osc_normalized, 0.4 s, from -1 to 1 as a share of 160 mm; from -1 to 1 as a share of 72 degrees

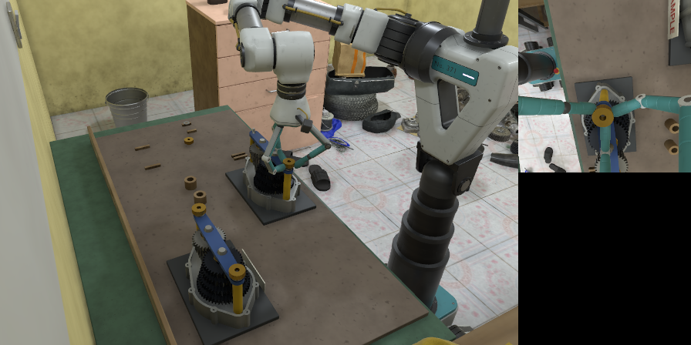R 424 -120 971, 0 1 -100, 76 -65 -1, 20, tips 0 -19 165, 11 9 165, -12 8 165. Base. Camera 912 560 1563, -42 -70 -57, -86 51 1

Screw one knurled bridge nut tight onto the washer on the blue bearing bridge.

[0.000, 0.001, 0.004, -0.002, 0.004, -0.605, 0.95, 0.000, 0.000, 0.000, 0.000, 0.000, 0.000, 0.000, 0.000, 0.000, 0.000, 0.000, 0.000]
